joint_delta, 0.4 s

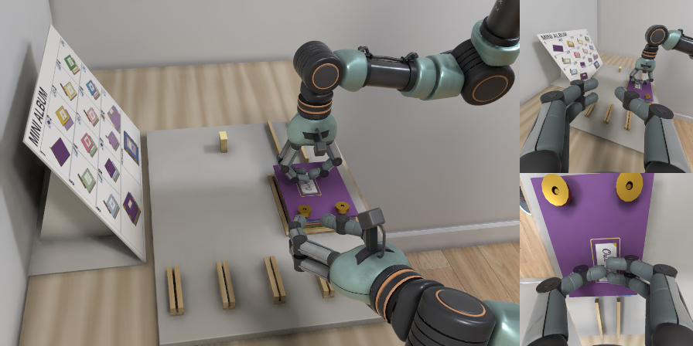R joints -6 16 109 17 -102 6, 383 -307 855, 0 0 -100, 100 -1 0, 0, tips 0 -9 128, 12 8 129, -12 8 129. L joints -1 5 106 79 -76 19, 474 40 1046, 28 -94 -20, -96 -29 0, 23, tips 0 21 145, 12 -20 146, -12 -19 146. Torso joints 811. Base. Camera 669 601 1554, -17 -79 -59, -98 19 3

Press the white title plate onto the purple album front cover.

R501500502500496501504t500498501i500502501m500502501 L500500499500500498501t500500500i500500500m500500500 B500500500
